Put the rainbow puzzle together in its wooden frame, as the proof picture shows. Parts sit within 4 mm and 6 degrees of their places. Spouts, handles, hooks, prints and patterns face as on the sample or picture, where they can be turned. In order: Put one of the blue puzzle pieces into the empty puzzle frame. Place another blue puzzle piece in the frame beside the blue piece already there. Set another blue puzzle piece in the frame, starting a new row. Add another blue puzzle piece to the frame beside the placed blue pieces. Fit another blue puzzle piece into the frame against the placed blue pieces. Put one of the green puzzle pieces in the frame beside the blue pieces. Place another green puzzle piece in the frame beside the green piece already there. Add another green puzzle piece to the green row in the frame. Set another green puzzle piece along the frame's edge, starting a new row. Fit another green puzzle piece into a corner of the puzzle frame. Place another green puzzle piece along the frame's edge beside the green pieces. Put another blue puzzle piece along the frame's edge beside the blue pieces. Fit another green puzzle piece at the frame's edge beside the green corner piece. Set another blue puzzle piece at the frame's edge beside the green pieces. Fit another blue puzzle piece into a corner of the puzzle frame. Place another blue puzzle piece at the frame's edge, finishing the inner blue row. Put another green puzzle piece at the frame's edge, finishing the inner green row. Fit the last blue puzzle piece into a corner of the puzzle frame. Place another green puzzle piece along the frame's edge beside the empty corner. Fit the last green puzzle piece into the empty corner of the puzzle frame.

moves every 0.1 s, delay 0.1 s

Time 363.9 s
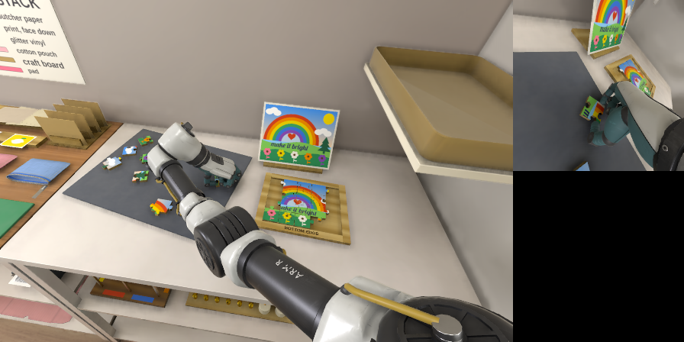C542 R483643390500600500597500523023t516519607i517572608m506544568r491540561l479540555e495597312 E465538

Rm500500497r499501497l500501498
hold
R501499499m500500497l500501498
hold
Rm500501498r500501499
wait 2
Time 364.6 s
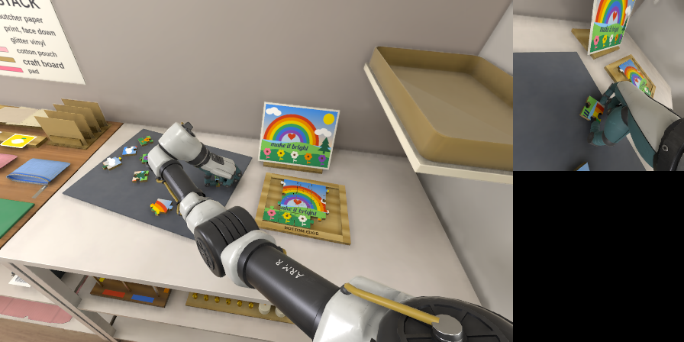C542 R483643391500600500597500523024t516519607i517572608m506545563r490542557l478541551e495597313 E465538

R500498498t501506498i501494498
Rt500500501i500499500m500499501
R500498498500500500500t499498500i500502500r500499500
Rt498496500i499504500
hold
Rt500498500i500502500
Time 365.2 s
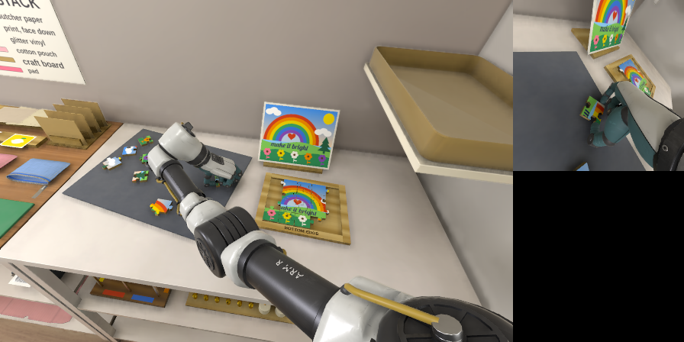C542 R483643390500600500597500523028t515516607i516576608m506544564r490541557l478541551e495597312 E465538

Rt501500500i500501500m500500504r500500502l500500503
Rt502511499i501489500m500500511r500500509l500498508
Rm500500510
Rt502511499i501495500
R500498499t500503499i501497498m500500501
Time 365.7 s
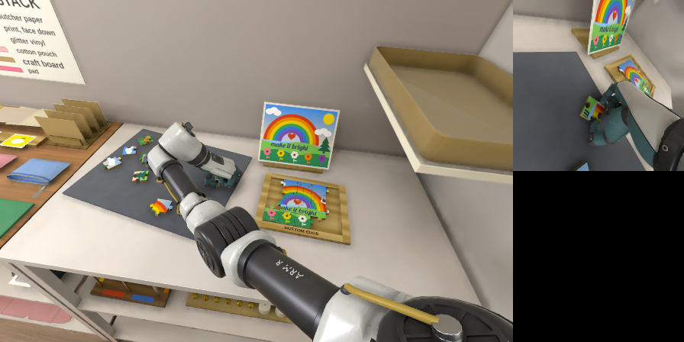C542 R483642390500600500597500523023t516519607i516572609m506543574r490540565l478539559e495597312 E465538

Rt500508497i501493496m500500497r500500497l501501498
Rt500510496i502487494
Ri502488495m500500497l501501497
Rt501513496i502487495m500500497r500500497l501500498
Rm500500497l500500498
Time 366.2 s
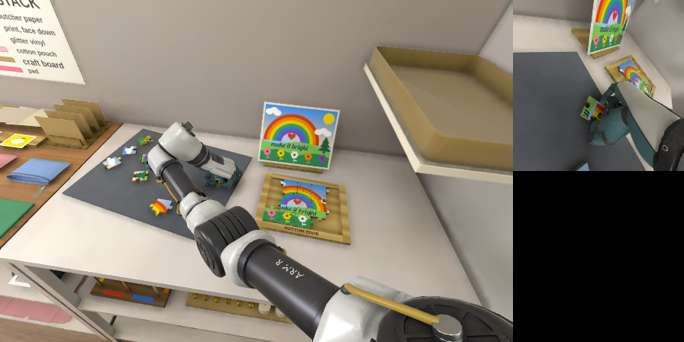C542 R483643390500600500597500523023t516520607i517572608m506544570r490541562l479540556e495597312 E465538

Rm500500497r500500497l500500498
hold
Rm500500497r500501497l500501498
R500494498
R501490498500499500500
R503483499500496500500m500500497r500501498l500501498
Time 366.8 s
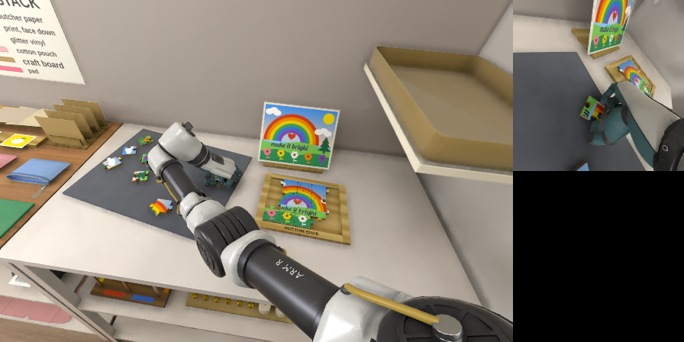C542 R483642390500600500597500523023t516520607i517572608m506544566r490541558l478541553e495597312 E465538

R506480500500492500500
R511480502500484500500
R515484503500476500500m500501499r499501499l500500499
R520488504500470500500
R522490505500467500500
